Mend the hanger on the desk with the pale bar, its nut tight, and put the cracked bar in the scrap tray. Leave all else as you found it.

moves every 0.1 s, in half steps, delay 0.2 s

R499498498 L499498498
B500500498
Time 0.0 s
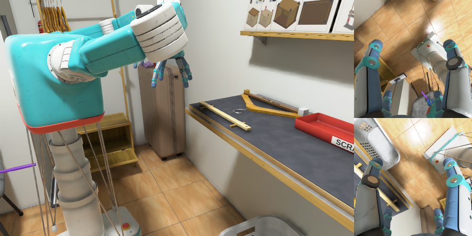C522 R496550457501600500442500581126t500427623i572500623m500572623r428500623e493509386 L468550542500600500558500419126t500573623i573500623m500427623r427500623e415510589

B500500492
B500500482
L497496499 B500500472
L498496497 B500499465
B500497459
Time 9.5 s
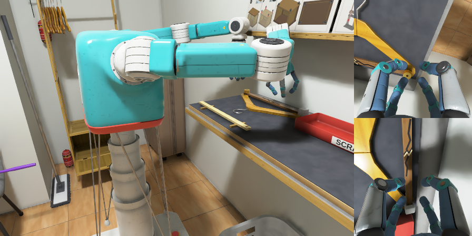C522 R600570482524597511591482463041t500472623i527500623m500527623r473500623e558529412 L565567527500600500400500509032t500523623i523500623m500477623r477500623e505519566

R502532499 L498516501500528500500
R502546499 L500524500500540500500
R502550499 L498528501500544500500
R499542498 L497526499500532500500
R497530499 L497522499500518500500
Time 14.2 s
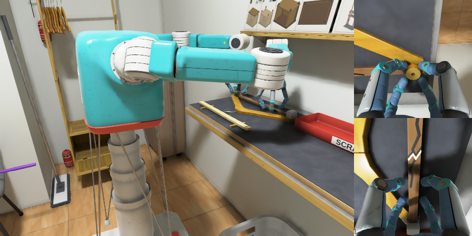C522 R589584478502600501594499465039t500474623i527500623m500526623r474500623e558535412 L567583528500600500409501541031t500522623i522500623m500478623r478500623e505528567

Rt500505500m500496500r504500500 Lt500501500i500500499m500505500r505500500
Rt500505500i495500500m500495500r504500500 L500498500500498500500m500505500r505500500
Rt500500499i501500500m500501500r504500500 Lt500496499i494500498m500505498r505500498
Rt500499500i501500500m500501500r505500500 L497498499500490500500t500491497i486500495m500511494r511500494
Rt500505498i494500497m500493497r504500498 L497498499500450500500t500488494i481500491m500516490r516500490
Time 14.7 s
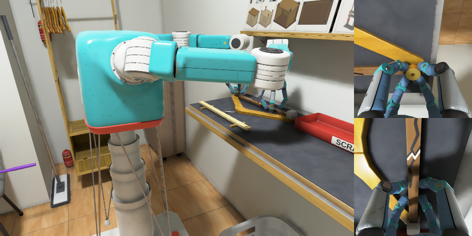C522 R589584478502600501593499464027t500481624i522500623m500521623r479500623e558535412 L567583528500600500408500539024t500521623i520500623m500484624r483500624e505528566

Rt500512496i484500494m500484494r513500494 L497498499500406500500
Rt500513494i482500492m500482492r515500492 L497496499500386500500i483500492m500515492
L499496498500384500500t500490495r516500492
L499496498500382500500
L499496498500382500500
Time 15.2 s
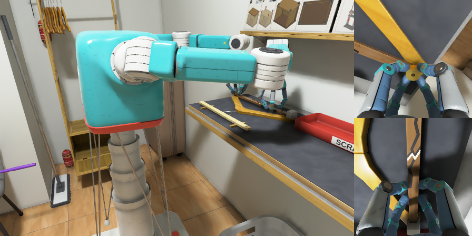C522 R589584478502600501593499464024t500483623i520500623m500520623r482500622e558535412 L566584528500600500402500481020t500518622i518500623m500485622r484500623e505528567

L497496499500382500500
R498496501 L497496499500382500500
L499496498500382500500e501510497
Rt500512494i483500492m500483492r515500492 L500496500500382500500
Ri482500491m499482491r517500491 L499496498500382500500t500489495i482499491m499516492r517499491
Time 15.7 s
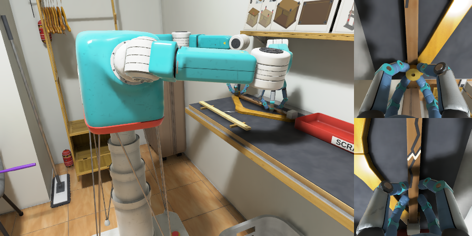C522 R589584478502600501593499464023t500483623i520500623m500520623r482500622e558535412 L566584528500600500483500401020t500518622i518500623m500485623r484500623e505529567

Rt500514493i480500490m499480490r519500490 L499496498500382500500t500490496i483499492m499515493r516499492
Rt500515492i478500488m499478488r520500489 L497496499500382500500i483499491m499515492r516499492
Rm499478488 L497496499500382500500i483499491m499515492r516499492
Rm499479488 L497496499500382500500t500490495i483499491m499515492r516499492
Rm499479489 L499496498500382500500i483499491m499515492r516499492
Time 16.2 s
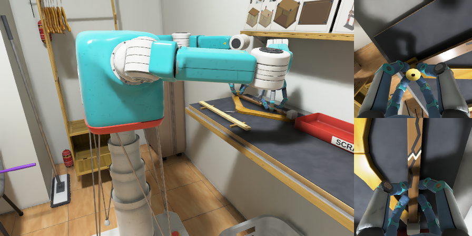C522 R589584478502600501593499464022t500483622i519500622m500519622r483500622e558535412 L567584528500600500574500432020t500518623i518500623m500485623r484500623e505529566

L500496500500382500500i483499491m498515492r516499492
L498496501500382500500i483499491m498515492r516499492
L497496499500382500500i483499491m498515492r516499492
L497496499500382500500i483499491m498515492r516499492
Rm499479489 L497496499500382500500i482499491m498515492r516499492e498510501
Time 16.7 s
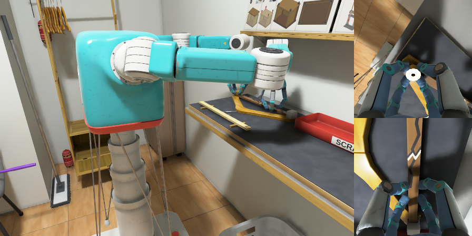C522 R589584478502600501593499464022t500483622i519500622m500519622r483500622e558535412 L567583528500600500593500536020t500518623i517500623m500485623r484500623e505530566

Rm499479489 L498496501500382500500i482499491m498514492r515499492
Rm499479489 L498498501500384500500i482499491m498514492r516499492
Rm499479489 L497498499500382500500i482498491m498514492r516498492
Rm499479489 L497496499500382500500i482498491m498514493r516498492
Ri479500489m498479489 L499496498498392501500i482498491m498514493r516498492
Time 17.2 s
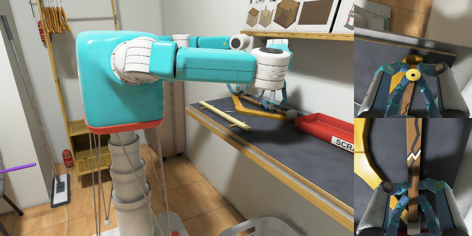C522 R589584478502600501593499464022t500483623i519500622m500519622r483500622e558535412 L567583528501600500510500600020t500518623i517500623m500485623r484500623e505531566

Rm498479489 L500496500498432501500i482498491m497514493r516498492
Rm498479489 L498496501500474500500i482498491m497514493r516498492
Rm498479489r519500490 L497496499i482498491m497514493r516498492
Rm498479489 Li482498491m497515493r516498492
Rm498479489 Lt500492497i486499494m498511495r512499495
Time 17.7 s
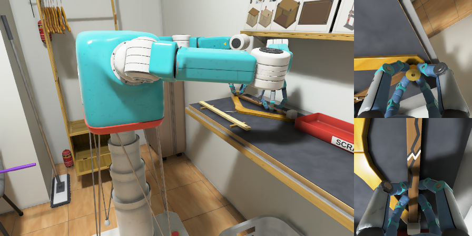C522 R589584478502600501593499464022t500483623i519500622m500519622r483500622e558535412 L567583528500600500438500579020t500518623i517500623m500485623r484500623e505532566

Rm498479489 L497496499500502500500t500497499i495499498m499504498r504499498
Rm498479489 L497496499500510500500t500501500i501500500m500499500r499500500
Rm498479489 L498498501500550500500t500502500i502500500m500498500r498500500
Rm498479489 L498498501500594500500t500502500i502500500m500498500r498500500
Rm498479489 L498498501500614500500
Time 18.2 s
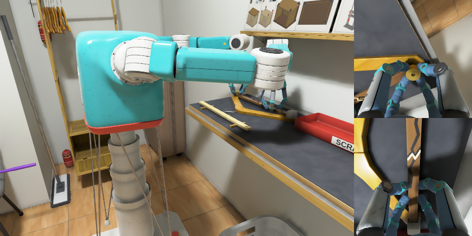C522 R589584478502600501593499464022t500483623i519500622m500519622r483500622e558535412 L566583528500600500441500581022t500519623i519500623m500484623r483500623e505532566

Rm498479489 L498498501499618498500
Rm498479489 L497498499499618498500t500499499m500500499
Rm498479489 L497496499502618499500
Rm497479489 L497496499502618499500
Rt499516492m497478489 L499498498500620500500
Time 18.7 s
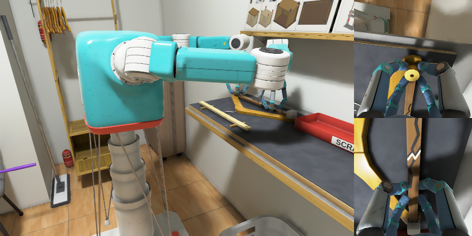C522 R589584478502600501593499464022t500483623i519500622m500519622r483500622e558535412 L566584528500600499537501593027t500521623i521500623m500481623r481500623e505531567

Rm497479489 L499498498500620500500
Rm497478488 L499496498500618500500
Rm497478488 L497496499499616498500
Rm497478488 L498498501499618498500
Rm497478488 L498498501500618500500
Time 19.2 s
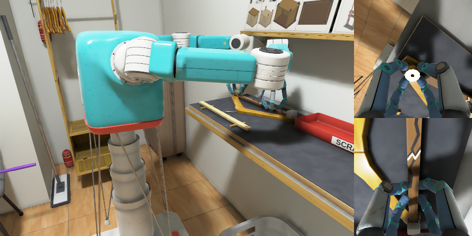C522 R589584478502600501593499464022t500483623i519500622m500519622r483500622e558535412 L566583528500600500600500508026t500520622i521500623m500481623r481500623e505529566

Rt499516491m497478488 L499496498502618499500
Rt499516491m497478488 L497496499502618499500
Rt499516491m497478488 L498496501500618500500
Rt499516491m497478488 L500498500500618500500t500501501m500498501r498500500
Rt499516491m497478488 L499498498500618500500
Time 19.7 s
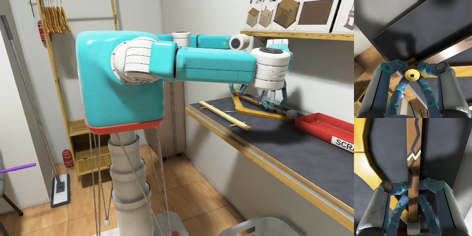C522 R589584478502600501593499464022t500483623i519500622m500519622r483500622e558535412 L566583528500600500552500414026t500520622i521500623m500481623r481500623e505528567

Rt499516491m497478488 L497496499500618500500i501500500
Rt499516491m497478488 L497496499500618500500m500499500
Rt499516491m497478488 L497496499500618500500r499500500
Rt499516491m496478488 L499496498500616500500t500501500
Rt499516491m496478488 L499496498500616500500
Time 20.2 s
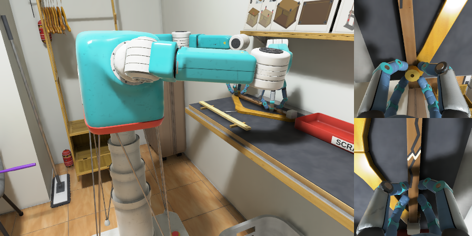C522 R589584478502600501593499464022t500483623i519500622m500519622r483500622e558535412 L566583529500600500445500416028t500521623i521500623m500479623r479500623e505528567

Rt499516491m496478488 L497498499500618500500
Rt499516491m496478488 L498498501500618500500
Rt499516491m496478488 L498498501500612500500
Rt499516491m496478488 L499496498500570500500
Rt499516491m496478488 L499496498
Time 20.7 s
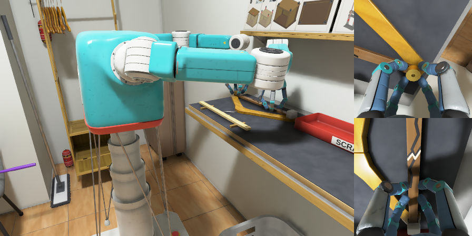C522 R589584478502600501593499464022t500483623i519500622m500519622r483500622e558535412 L566584528500600500401500511030t500522623i522500623m500479623r478500623e505527567

Rt499516491m496478488
Rt499516491m496478488 L497498499500500500500
Rt499516491m496478488 Lt500496500i496500500m500504500r505500500
Rt499516491m496478488 Lt500495500i495500500m500505500
Rt499516491m496478488 L498496501499490498500t500495500i495500500m500505500r506500500e501510502
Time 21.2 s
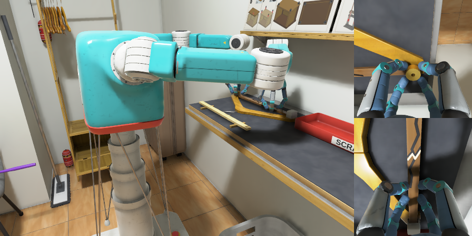C522 R589584478502600501593499464022t500483623i519500622m500519622r483500622e558535412 L566583528500600500409500541029t500522623i521500623m500479623r479500623e505527567

Rt499516491m496478488 L498496501500448500500t500499500i494500500m500505500r506500500
Rt499516491m496478488 L497498499500406500500t500497499i495500498m500504498r505500498
Rt499516491m496478488 L499498498500386500500t500492496i488500494m500511494r511500494
Rt499516491m496478488r518500491 L500498500500382500500t500489494i481500489m500521489r518500489
Rt499516491m496478488r517500491 L500496500500380500500t500490494i481500489m500526487r519500489
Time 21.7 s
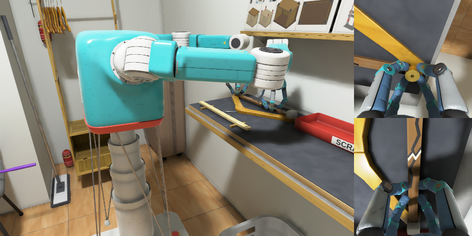C522 R589584478502600501593499464022t500483622i519500622m500519622r483500622e558534412 L566583528500600500400500506025t500518623i519500625m500480625r482500625e505528567

Rt499515491m496479488 L501496502500378500500t500495497r515500492
Rt499515491m496479488 L499498503500380500500i487500493
Rt499515491m496479488 L498498504500382500500t500499500
R500496493499500498500t499515491m496479488 L498498504500380500500
Rt499516491m496479488 L497498507501380502500
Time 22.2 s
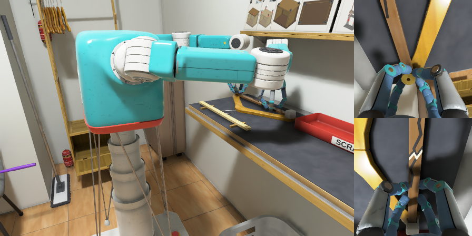C522 R589584478501600502593499464021t500484622i520500623m500518622r483500622e558535412 L567583528500600499450499413022t500507618i512500621m500472626r487500621e505528566

R502498492t499516492m496479488r517500492 L497498507501380502500i487500492
Rt499516492m496479488 L495498508501378502500m500528488
Rt499516491m496479488 L495498508501380502500
Rt499516491m496479488 L497498507501380502500e498510504
Rt499517491m496479488r517500491 L496498505500380500500i488500493
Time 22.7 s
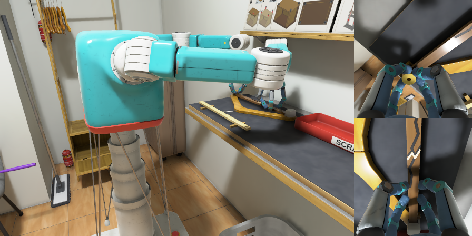C522 R588584479502600502594499465022t500483623i519500622m500519622r483500622e558535412 L567583528501600499556499417021t500508618i512500621m500473625r487500622e505528566

Rt499517491m496479488r518500490 L495498503500382500500r515500491
Rt499517491i480500489m496478488 L497496502500382500500
Rt499517491m495478488 L497496499501382502500
Rt499517491m495478488 L497498499500382500500
Rt499517491m495478488 L498496497500382500500
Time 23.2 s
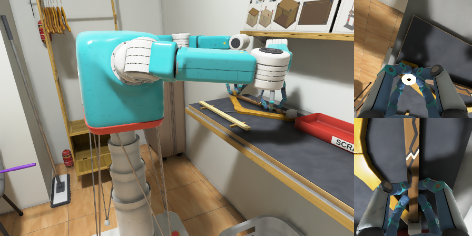C522 R589584478502600501594499465023t500483623i519500622m500519622r483500622e558535412 L566583529500600500599500515021t500508618i512500621m500473625r487500622e505530567

Rt499517491i481500490m495478488 L498496497500384500500
Rt499517491m495478488 L498496497500382500500
Rt499516491m495478488 L499496494500382500500t500498499e500510496
Rt499516491m495478488 L499496494500382500500
Rt499516491m495478488 L500498493499382498500i492500496m499528488
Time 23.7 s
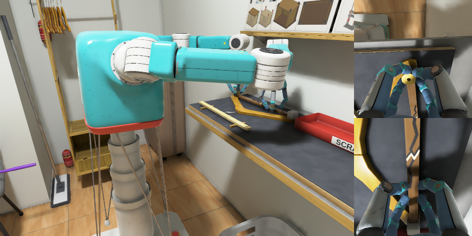C522 R589584477502600501593498464022t500483623i519500622m500519622r483500622e558535411 L566583529500600500531500595021t500508618i512500621m500473625r487500621e505530567

Rt499516491i480500489m495478488r517500492 L500498493499388498500i496501498m499525489r523501489
Rt499516491m495479488 L501496497499428498500i494500496m498517492r528501487
Rt499516491m495479488 L500498500500474500500m497512495r528502487
Rt499516491m495479488 L500498500t500499499i495500497m496509496r526503488
Rt499516491m495479488 Lt500501500i497500499m496508497r524504490
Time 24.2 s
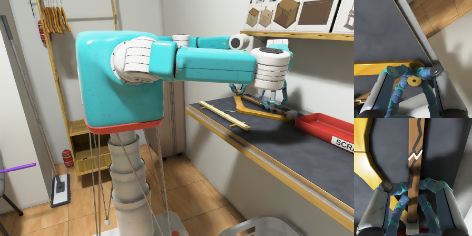C522 R589584477502600501593498463021t500484622i519500622m500519622r483500622e558535412 L566583528500600499440501580014t500508619i507500619m500481624r475500625e505532567

Rt499516491m495479488 Lt499500500m497507498r519503493
Rt499516491m495479488 L499498498500502500500i499500499m499503499r506501498
Rt499516491m495479488 L499498498500510500500i500500499m500500499r499500500
Rt499516491m495479488 L502498499500552500500t500501500i502500500m500498500r498500500
Rt499516491m495479488 L502498499500596500500t500503500i503500500m500497500r497500500
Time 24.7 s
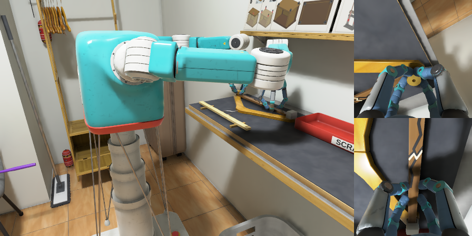C522 R589584477502600501593498463021t500484622i519500622m500518622r482500623e558535412 L566583529500600500439500579017t500509619i508500619m500479625r475500625e505532567

Rt499516491m495479488 L501498497499616498500t500503500m500497500
Rt499516491m495479488 L499498498499620498500i502500500
Rt499516491m495479488 L499496498500620500500r501500499
Rt499516491m495479488 L500496496500620500500
R497496502t499516491m495479488 L499498494499622498500
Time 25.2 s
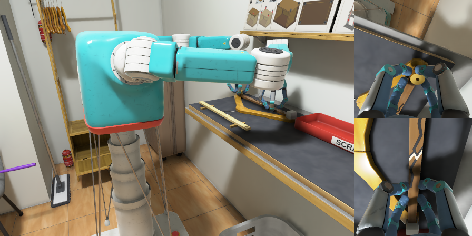C522 R589584477502600501593498463021t500484622i519500622m500518622r482500623e558535412 L567583529500600500514500599024t500514620i511500619m500476624r470500625e505531567

Rt499516491i480500490m495479488r519500490 L499498494499622498500t500497498r502500499
Rt499516491m495479488 L499498494500620500500t500496498r501500500
Rt499516491m495478488r520500489 L499498494500622500500t500496498r501500500
Rt499516491m495478488 L497496495500622500500t500496498r502500501
Rt499516491m495478488r519500490 L497496495500622500500
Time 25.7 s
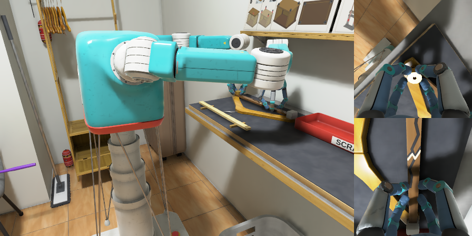C522 R589584477502600501593498464022t500484622i519500622m500519622r483500622e558535412 L567583529500600500595500532025t500514620i512500619m500476624r472500624e505529567

Rt499516491m494478488r518500491 L498498497500620500500
Rt499516491i481500490m494478488 L497498499500618500500r502500500
Rt499516491m494478488r519500490 L497496499500618500500
Rt499516491m494478488 L497496499500618500500
Rt499516491m494478488r518500490 L497498499500616500500t500499500r502500499
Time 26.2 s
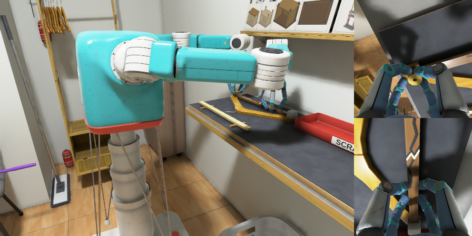C522 R589584478502600501594499465022t500483622i519500622m500519622r483500622e558535412 L567583528500600500569500428023t500512618i512500619m500476624r473500625e505528566

Rt499516491m494478488r517500491 L497498502500618500500
Rt499516491m494478488 L498496504502618499500r503500499
Rt499516491m494478488r516500492 L499498505502616499500t500498499
Rt499516491m494478488 L499498505500618500500r503500499
Rt499516491m494479488 L499498505500618500500
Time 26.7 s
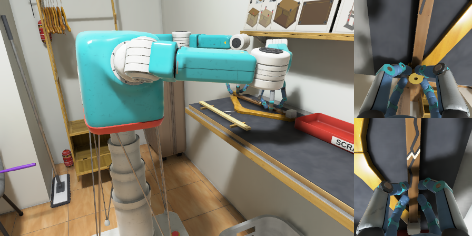C522 R589584478502600501594499465022t500483622i519500622m500519622r483500622e558535412 L567583528500600500466500406025t500514620i512500619m500476624r473500625e505528566

Rt499516491m494479488 L499498505502618499500t500496498r501500500
Rt499516491m494479488 L499498505502616499500r499500500
Rt499516491m494479488 L499498503502618499500
Rt499516491m494479488 L499496503500612500500
Rt499516491m494479488 L498496501500568500500
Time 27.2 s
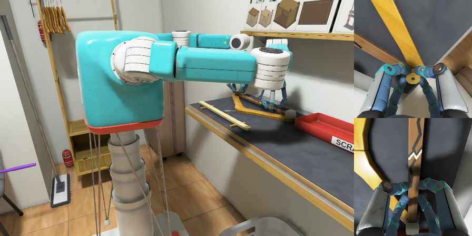C522 R589584478502600501593498464021t500484622i519500622m500518622r483500622e558535412 L567583528500600500401500489023t500512619i513500619m500476624r475500624e505527566

Rt499516491m494479488 L498496501500524500500
Rt499516491m494479488
Rt499516491m494479488 Lt500499499m500503499
Rt499516491m494479488 Lt500508504i507500504m500505498r507500499
Rt499516491m494479488 Lr508500499
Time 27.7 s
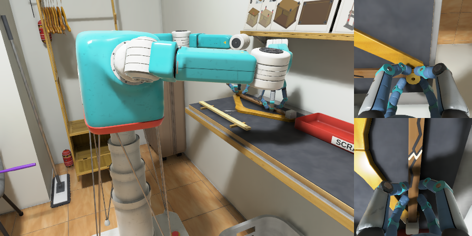C522 R589584478502600501593498463021t500484622i519500622m500518622r483500623e558535412 L567583529500600500409500541025t500512619i512500619m500473625r474500624e505527567

Rt499516491m494479488 L499496498500492500500t500507504i506500503
Rt499516491m494479488 L499498498500450500500i502500501r502500499e501510497
Rt499516491m494479488 L499498498500406500500t500497498i493500497m500508497r507500496
Rt499516491m494479488 L497498499500388500500t500491496i486500494m500514494r514500493
Rt499516491m494479488 L497496499500382500500t500488494i482500491m500517492r517500491
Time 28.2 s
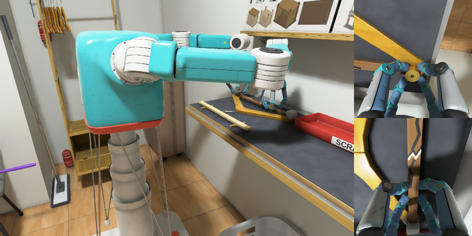C522 R589584478502600501593498464022t500483622i519500622m500518622r483500622e558535412 L567583528500600500401500516028t500520623i519500623m500478623r481500623e505528566

Rt499516491i481499491m494479489 L497496499500380500500t500491496
Rt499516491m494479489r517499491 L498496501500382500500
Rt499516491m494479489r517499491 L498496501500382500500
Rt499516491m493479488r517499491 L497496499500382500500
Rt499516491m493479488 L497496499500382500500
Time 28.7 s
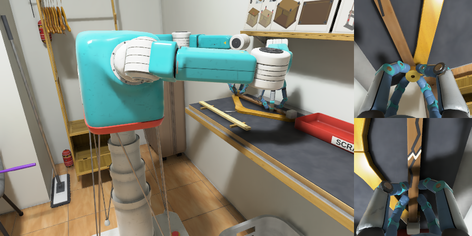C522 R589584478502600501593498464022t500483622i519500622m500519622r483500622e558535412 L567583529500600500442500418020t500516621i516500622m500482621r483500622e505528566

Rt499516491m493479488r517499491 L497496499500382500500
Rt499516491m493479488 L500496500500382500500
Rt499516491m493479488r517499491 L500496500500382500500
Rt499516491m493479488 L497496499500382500500e500508500
Rt499516491m493479488 L497496499500382500500
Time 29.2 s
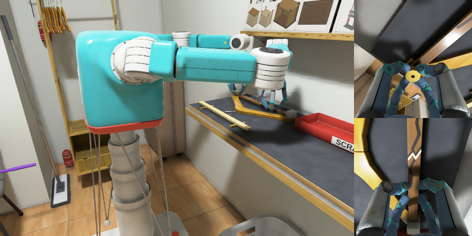C522 R589584478502600501593498464022t500483622i519500622m500519622r483500622e558535412 L567583529500600500547500412020t500516621i516500622m500482621r483500622e505528567

Rt499516491m493479488 L497496499500382500500
Rt499516491i482499491m493479488r517499491 L499496498500380500500
Rt499516491i482499491m493479488r517499491 L499496498500382500500
Rt499516491i482499491m493479488r517499491 L499496498500384500500
Rt499516491i482499491m493479488 L497496499500382500500
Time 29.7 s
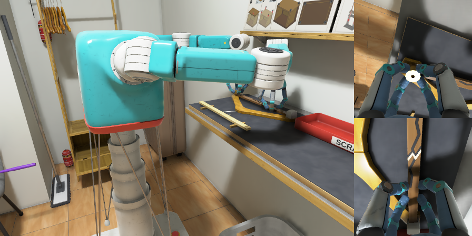C522 R589584478502600501593498464022t500483622i519500622m500519622r483500622e558535412 L567583529500600500600500504020t500516621i516500622m500482621r483500622e505529567

Rt499516491m493479488 L497496499500382500500
Rt499516491i482499491m493479488 L497496499500382500500
Rt499516491i482499491m493479488r517499492 L497496499498382501500e500510500
Rt499516491i482499491m493479489r517499492 L499496498498380501500
Rt499516491i482499491m493479488 L500496500500380500500
